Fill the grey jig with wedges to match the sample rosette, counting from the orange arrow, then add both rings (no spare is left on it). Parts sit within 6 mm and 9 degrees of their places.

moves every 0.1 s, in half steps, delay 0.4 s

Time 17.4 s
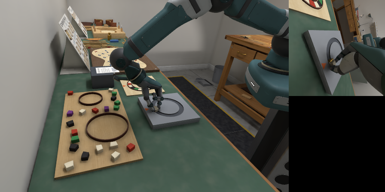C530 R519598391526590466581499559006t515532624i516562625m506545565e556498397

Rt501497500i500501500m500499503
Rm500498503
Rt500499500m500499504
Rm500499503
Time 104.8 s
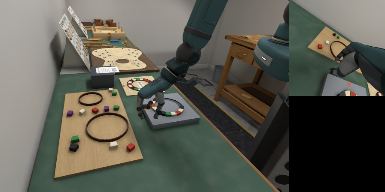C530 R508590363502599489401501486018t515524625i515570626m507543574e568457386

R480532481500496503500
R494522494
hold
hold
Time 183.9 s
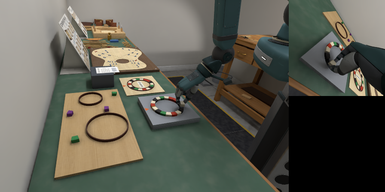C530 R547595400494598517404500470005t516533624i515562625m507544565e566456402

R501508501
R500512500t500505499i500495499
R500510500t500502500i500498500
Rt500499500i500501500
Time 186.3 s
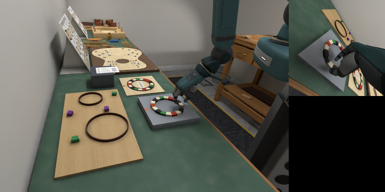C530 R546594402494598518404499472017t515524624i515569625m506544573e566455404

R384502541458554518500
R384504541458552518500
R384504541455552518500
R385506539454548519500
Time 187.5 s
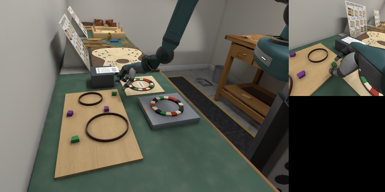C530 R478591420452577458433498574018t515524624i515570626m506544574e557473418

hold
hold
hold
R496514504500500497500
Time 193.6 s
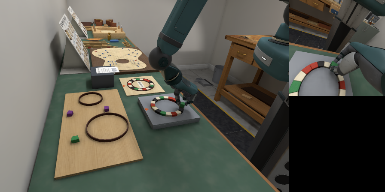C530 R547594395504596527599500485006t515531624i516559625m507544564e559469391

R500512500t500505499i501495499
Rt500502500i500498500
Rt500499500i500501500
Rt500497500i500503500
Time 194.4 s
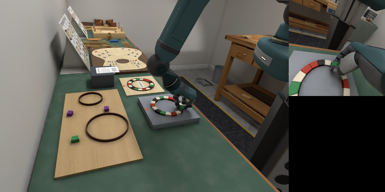C530 R547598395505595530598500482008t516530625i516561626m507544564e558473390

Ri499502500m500499507
hold
Rm500501504
Rm500500502
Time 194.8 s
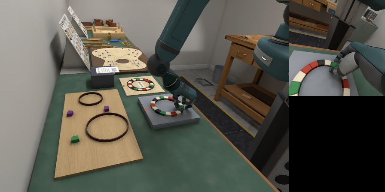C530 R547598395505595530598500483013t516527625i516564626m507544565e558473390

Rm500500502
hold
Rm500500502
Rt499499500i500501500
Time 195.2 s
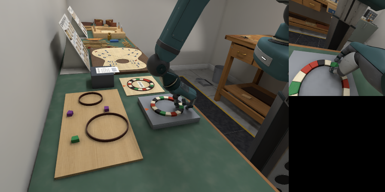C530 R547598395505595530598500483013t516527624i515566626m507544571e558473390

R499502501
R496502502t500505500i501494500
R496502502
Rt500506500i500494500
Rt499505500i500493500
Rt500502499i500496499
Rt500506498i501492497m500500498
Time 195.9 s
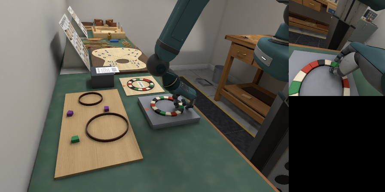C530 R546598395505595530598500482013t515527625i515566626m507543574e558473390

Rm500500497
R503502503t501509498i502492498
R504502504i501492498m500500497
R504502504500500500500m500500497
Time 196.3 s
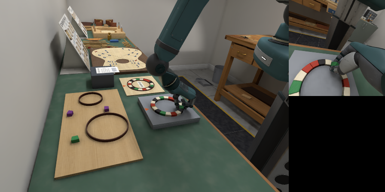C530 R546598395505595530598500482007t515530625i515560626m507544574e558473390

Rt500506498i500494498
Rt500502500i500498500m500500501
Rt500499500i500502500
Rt500497500i500504500m500500502
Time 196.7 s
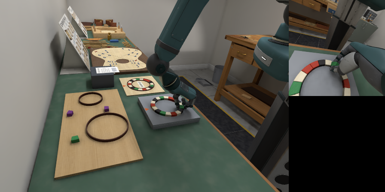C530 R547598396505595529598500482006t515531624i516560626m507544570e558473391

Rt500495500i500505500
Rt500496500
Ri500503500
hold
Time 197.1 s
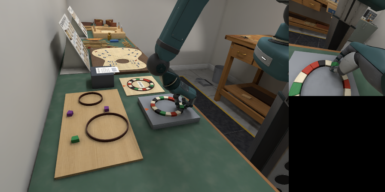C530 R547598396505595529598500482008t515530625i515561626m507544570e558473391

hold
hold
hold
Rt501499500
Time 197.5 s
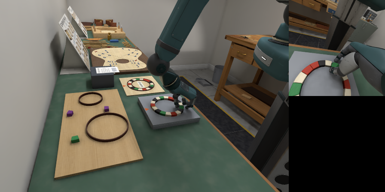C530 R547598396505595529598500482014t516525625i516566626m507544571e558473391

R500502500
hold
Rt500502500i500501500m500500501
Rt500501500i500502500m500500502
R496502499
R491502497t499506500i500494500m499500502
R493502496
Ri500493500
Rt500505500i500493500m500500501
Rt500502499i500495498
Rt500506498i501492497m500500498
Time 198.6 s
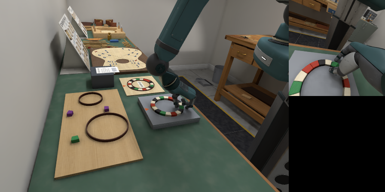C530 R546598396505595530598500482013t516527625i516567626m507544573e558473391

R499502501t501507498i502491497m500500497
Ri501492498
Rm500500497
Rm500500497
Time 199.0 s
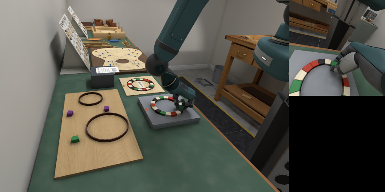C530 R546598395505595530598500482006t515531625i515561626m506544574e558473390

Rt500504499i501494498m500500498
R500504500t500501500i500498500m500500501
Rt500499500i500501500
Rt500497500i500503500m500500502
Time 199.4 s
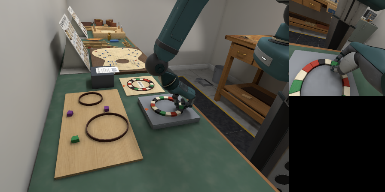C530 R546598396506595530598500482005t515532624i515561626m506544571e558473391

Rt500495500i500505500
Rt500494500i500506499m500500502
hold
Rt500496500i499502499
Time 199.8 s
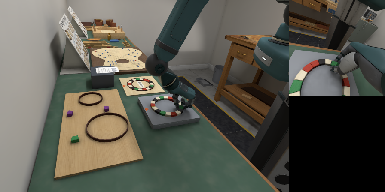C530 R546598396505595530598500482007t515532625i515562626m506544571e558473391

R500502500i499499500m500500501
Ri500498500
hold
Rt500501500m500500501
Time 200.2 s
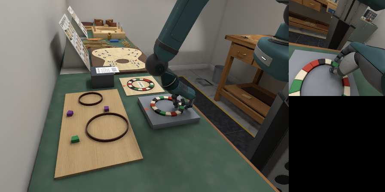C530 R546598396505595530598500482014t515526625i515568625m506544573e558473391

hold
R500500500t500502500
R500486500501502501500
R500470500506506506500i500501500
R496468502515522517500
R487476502525540526500
R483484503530556535500t500499500
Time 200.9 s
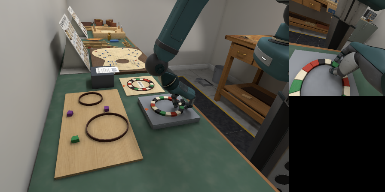C530 R546598395505595530598500482015t515525624i515567625m506544574e558473391

R480490503531568540500
R476494505529574542500
R475498506525578540500
R472500509519582541500
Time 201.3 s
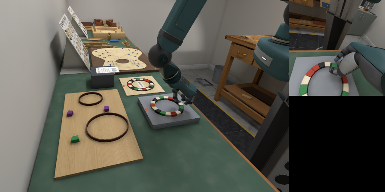C530 R544592396500592539593514467014t515526624i515568625m506544574e561466391

R472500509515584539500
R472498512511586538500
R473500513505588538500
R472500515501590537500
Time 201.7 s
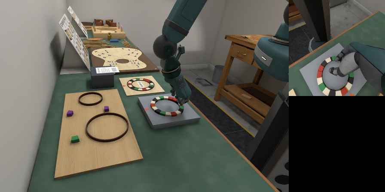C530 R539589397501581559556549433015t515525624i515568625m506544574e565459393

R472500515497590535500
R473500513491590536500
R475500515487590537500
R478500517482590536500
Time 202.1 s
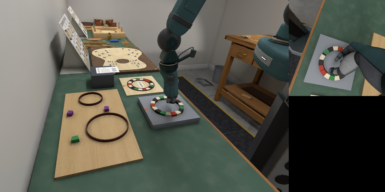C530 R534589399518578560490562422015t515525624i515568625m506544574e567454397

R479500519478588534500
R481502517472586535500
R482504519468584536500
R485508519464580538500
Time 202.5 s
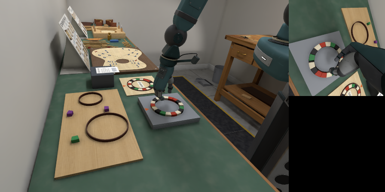C530 R528589402530588537428547448015t515525624i515568625m506544574e570451402

R486510520461576538500
R489512517463566533500
R492516514465552528500
R495520509475536520500
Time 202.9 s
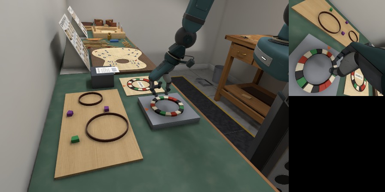C530 R523589404515599496401515507015t515525624i515568625m506544574e570450408

R497522506485520513500
R499516504493510507500
hold
R501504501
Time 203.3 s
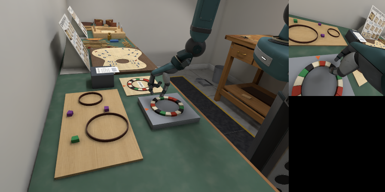C530 R519591406485594470412501547015t515525624i515568625m506544574e565457411

hold
hold
hold
R503510500
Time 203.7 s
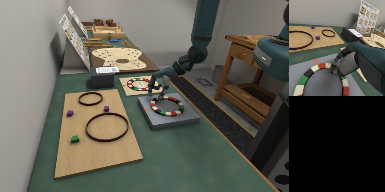C530 R519593407479592466415500553015t515525624i515568625m506544574e563459412

R504518501
R503520503
R501518501
R500516500
R500510500t500506500i500495500
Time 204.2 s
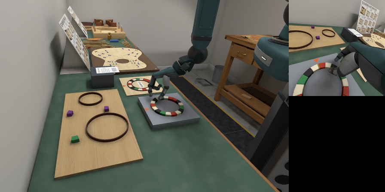C530 R519594407479592466415500553015t515525624i515568625m506544574e563460412

hold
Ri500495500
Rt500505500i500495500
Rt500505500i500495500
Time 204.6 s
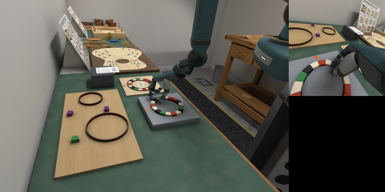C530 R519598407479592466415500553015t515525624i515568625m506544574e561464412

R500504500t500500499i500499500
R500504500t501504498i501495498m500500499
Rt500506498i501493497m500500497
Ri501493498
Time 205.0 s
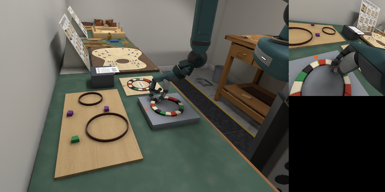C530 R519598407479592466415500553007t515532625i515562626m506544574e561464412

Rm500500497
R503502500m500500497
Rm500500497
R501504499m500500497
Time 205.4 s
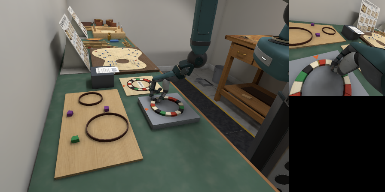C530 R519598407479592466415500553006t515532624i516561625m506544573e561464412

R500504500
R499504501501500499500t500504499i500495499m500500498
Rt500501500i500498500m500500501
R499504501t500499500i500501500
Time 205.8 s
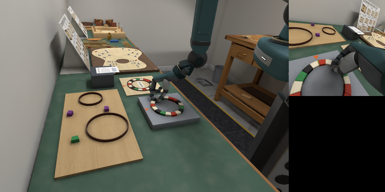C530 R520598407479592466415500553005t515533624i516562625m507544569e561464412

R499504501500500500500t500497500i500503500
Rt500496500i500504500
hold
Ri500503500
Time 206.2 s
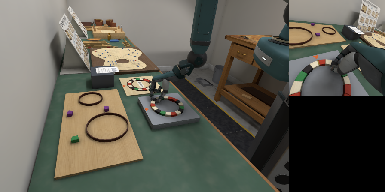C530 R519598407479592467415500553006t515532624i515562626m507544568e561464412

Rt500498500
hold
hold
Ri499501500
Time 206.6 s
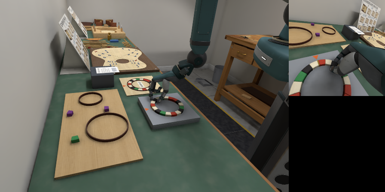C530 R519598407479592467415500553010t515529624i515565626m507544569e561464412

hold
Rt499499500
hold
Rt500501500
R500500500t500504500i500496500m500499505
R499484499t500503500i500496499
R493468496501496499500t500503500i501495499m500500501
R470464477507486498500t500504499i501495499m500500497
R441468455511476497500t500501500i500499500m500500501
R414480434515466495500t500504499i500497499m500500501
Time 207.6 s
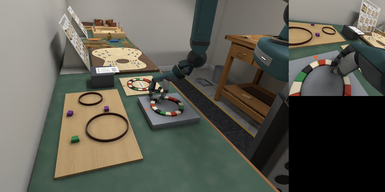C530 R519598407479592467415500553010t515529624i515565626m507543571e561464412

R399490423518460495500t500497501i500503501m499500503
R396496417520458497500t500502500i500498500
R395500416520460497500t500504499i500496499m500500497
R393500415521460498500t499500500i500501500m500500501
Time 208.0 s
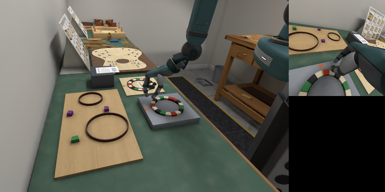C530 R510590401485594470409499542005t515532624i516561625m507543572e565457408

R395502413520462500500t500498501i500503501
R396502415520464500500t500497501
R399506417520464500500
R412516427517468500500
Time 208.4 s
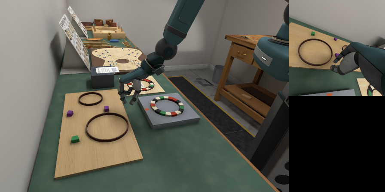C530 R488590384496598482401498512001t515535623i516558624m506543572e562462399

R431526442513476501500
R455534466506486503500
R480536483503494503500
R494524494
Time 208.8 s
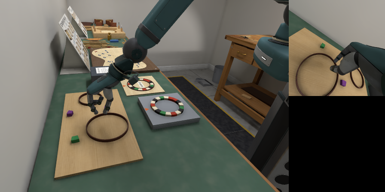C530 R466590367501600496401500484006t515532624i516562626m506543574e557475391

hold
hold
hold
R499512501
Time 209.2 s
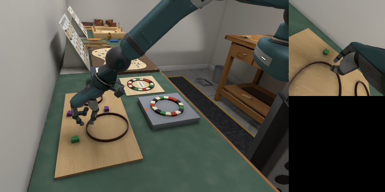C530 R458597360501600501403501475006t515532624i516562626m506543574e553490387

R497522500
R499524499
R500520500
R500514500
